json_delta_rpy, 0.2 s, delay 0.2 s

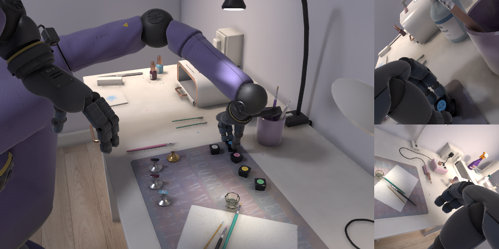R 441 73 268, 0 0 -100, 100 0 0, 83, tips 17 -11 104, 26 92 107, 7 92 107. L 560 489 32, 0 0 -100, 74 -67 0, 21, tips 16 -20 106, 26 -57 106, 7 -57 107. Camera 785 -278 576, -36 77 -53, 91 42 1

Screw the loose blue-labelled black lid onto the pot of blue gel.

{"left": {"position": {"x": 1.2, "y": 0.1, "z": 1.2}, "grip": 0.07}}
